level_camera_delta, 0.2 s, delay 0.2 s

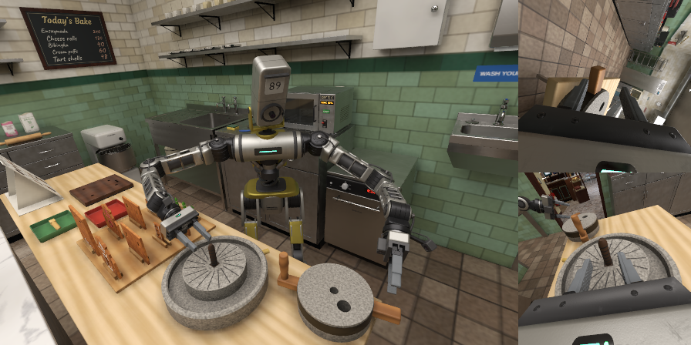R -214 496 595, 73 36 -58, -62 0 -78, 46. L 296 545 447, -36 47 -81, -19 -88 -43, 58. Base. Camera 1482, -3 43 90, 100 8 0

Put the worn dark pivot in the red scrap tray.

R525512481 L500500500 B500500500
